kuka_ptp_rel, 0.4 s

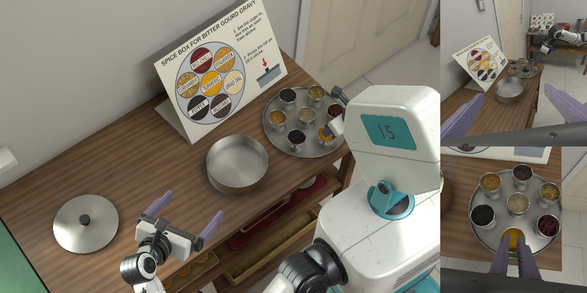R joints 35 42 -41 121 -141 95 46, 480 -205 76, 42 3 -91, 8 -100 0, 16. L joints -24 60 56 117 125 -83 139, 365 332 322, 45 -77 -44, -85 -52 4, 128. Torso joints 333. Base. Camera -332 661 1785, 46 -27 -84, -54 -84 -2

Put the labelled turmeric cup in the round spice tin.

R: PTP_REL {A1 -0.85, A2 -0.43, A3 -0.97, A4 -1.81, A5 -1.38, A6 -1.96, A7 -0.44}
R: GRIP(30.6)
